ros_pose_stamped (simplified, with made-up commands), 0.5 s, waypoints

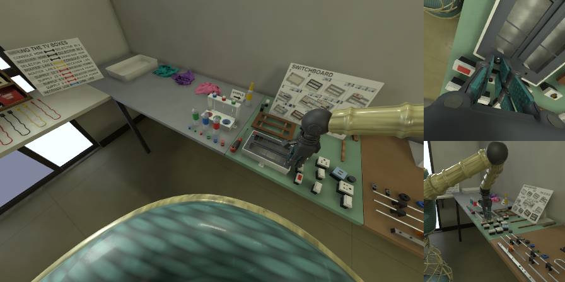R 550 -225 58, 0 -13 -99, 100 -2 0, 15. Base. Camera 123 23 603, 60 20 -77, 31 -95 0
pose: {position: {x: 0.5497, y: -0.2251, z: 0.0582}, orientation: {x: 0.712, y: 0.699, z: -0.045, w: 0.046}}
gripper: {position: 0.0147}
base: {forward: 0.0000, left: 0.0000, turn_left: 0.000}

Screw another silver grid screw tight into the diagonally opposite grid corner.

pose: {position: {x: 0.5666, y: -0.2173, z: 0.0595}, orientation: {x: 0.274, y: 0.960, z: -0.018, w: 0.061}}
